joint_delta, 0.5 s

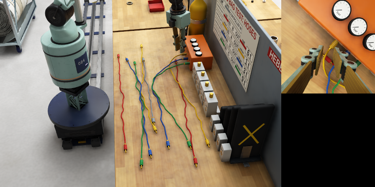R joints -16 35 107 2 33 -56, 765 214 887, 7 4 -100, 94 -35 5, 28. Torso joints 34. Base. Camera 1419 -1261 1895, -41 64 -65, 86 51 -4

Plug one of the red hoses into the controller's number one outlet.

R492495492473528325500 B500500500
